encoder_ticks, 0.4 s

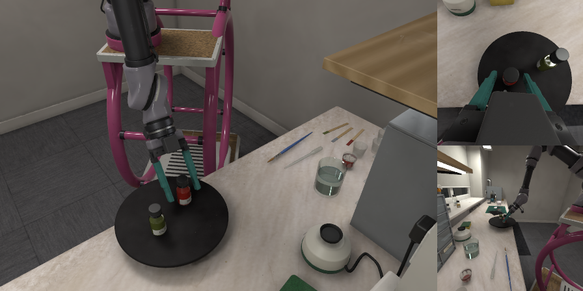R joints -17 51 6 123 -7 -31 3, 742 165 77, 44 37 -82, 65 -76 0, 60. Camera 1278 316 656, -77 -10 -63, -12 99 0
1853,2625,2117,3443,1964,1691,2084,60

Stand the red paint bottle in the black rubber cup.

1852,2631,2116,3439,1966,1689,2084,26
